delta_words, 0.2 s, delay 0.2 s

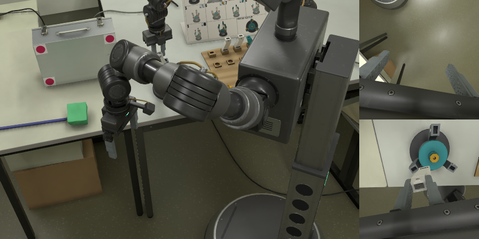R -125 1266 1625, 0 100 1, 90 -1 44, 26. L -187 1011 921, 0 100 0, -42 0 -91, 110. Base. Camera 1494, -2 71 70, 100 3 0

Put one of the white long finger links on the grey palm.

R left 21 down 22 near 23 ccw 17 close 26 L away 1 B500500500
